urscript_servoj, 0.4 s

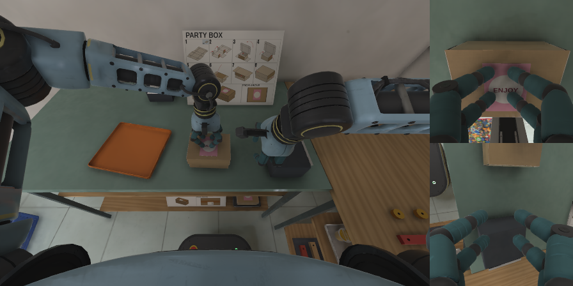R joints 108 53 -92 142 87 -88 90, 358 -131 166, 35 2 -94, 94 -2 35, 30, tips 18 -23 131, 19 23 131, -19 23 131, -19 -23 131. L joints 115 16 -119 97 -67 67 -21, 442 25 83, 1 0 -100, -4 -100 0, 14, tips 18 15 131, 19 -16 131, -19 -15 131, -19 15 131. Torso joints 622. Base. Head 0 54. Camera 124 -1 512, 58 0 -81, 0 -100 0
servoj([1.8912, 0.9262, -1.5990, 2.4865, 1.5138, -1.5335, 1.5760]) # right
rq_move(186) # right
set_thumb([0.018, -0.023, 0.131]) # right
set_index([0.019, 0.023, 0.131]) # right
set_middle([-0.019, 0.023, 0.131]) # right
set_ring([-0.019, -0.023, 0.131]) # right
servoj([2.0114, 0.2728, -2.0816, 1.7006, -1.1737, 1.1625, -0.3739]) # left
rq_move(223) # left
set_thumb([0.018, 0.015, 0.131]) # left
set_index([0.019, -0.016, 0.131]) # left
set_middle([-0.019, -0.015, 0.131]) # left
set_ring([-0.019, 0.015, 0.131]) # left
set_torso([0.622])
set_base([0.000, 0.000, 0.0000])
set_head([0.0006, 0.9491])

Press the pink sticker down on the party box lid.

servoj([1.8948, 0.9583, -1.5937, 2.4884, 1.5334, -1.5419, 1.5443]) # right
rq_move(185) # right
set_index([0.019, 0.024, 0.131]) # right
set_ring([-0.019, -0.024, 0.131]) # right
servoj([2.0034, 0.2278, -2.0591, 1.6611, -1.1557, 1.1836, -0.3655]) # left
rq_move(222) # left
set_index([0.019, -0.015, 0.131]) # left
set_ring([-0.019, 0.015, 0.132]) # left
set_head([0.0024, 0.9481])
